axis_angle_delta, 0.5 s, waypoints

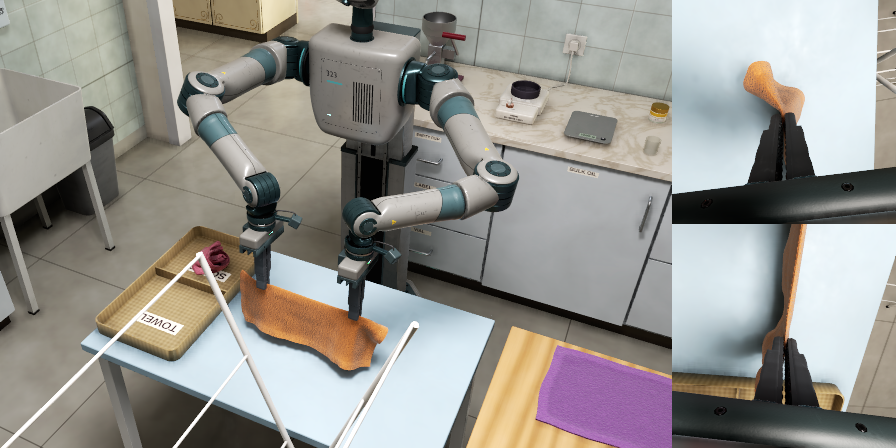R 702 31 982, 10 1 -99, 99 0 10, 4. L 702 279 982, 10 0 -99, 99 0 10, 5. Base. Camera 1766 738 2092, -73 -35 -59, -43 90 0

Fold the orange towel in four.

right position: 0.1 -0.1 0.0; rotation: -0.80 -0.59 -0.14 0.2; gripper: 0.0
left position: 0.1 0.1 0.0; rotation: 0.94 -0.35 0.02 0.1; gripper: 0.7
base: 0.0 0.0 0.0
